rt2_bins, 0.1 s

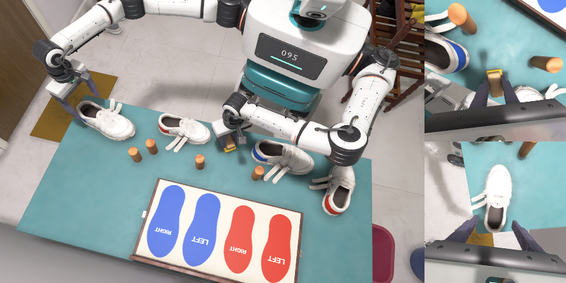R 483 -580 113, 0 0 -100, 100 1 0, 98. L 337 -70 40, 0 0 -100, 78 -63 0, 33. Base. Camera 743 40 961, -38 -16 -91, -47 88 3

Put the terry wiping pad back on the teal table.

0 128 128 115 128 128 128 59 128 128 125 128 128 128 255 128 128 128
